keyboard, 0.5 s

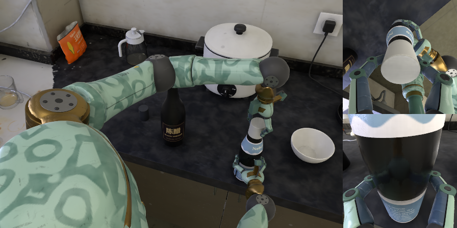R 209 681 507, 4 17 98, 100 0 -4, 49, tips 0 -29 95, 0 31 97. L 210 555 504, 0 100 0, 44 0 -90, 31, tips 0 22 96, 0 -20 96. Camera 763, -1 71 71, 100 1 0

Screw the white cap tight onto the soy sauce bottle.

R> x15 L> d1 f1 e35 x15 thumb 0 0 -1 index 0 1 1
